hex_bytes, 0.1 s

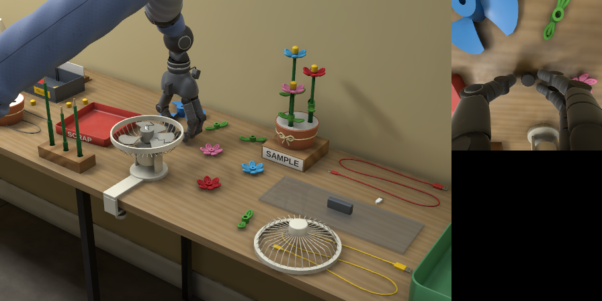R -115 877 1688, -1 100 0, 79 1 -62, 40, tips 0 -32 176, 15 30 178, -15 30 178. Base. Camera 903, 1 49 87, 100 -1 0

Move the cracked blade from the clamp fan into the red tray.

7FF8047427F980980FAC4800800800800800800800800800800800800
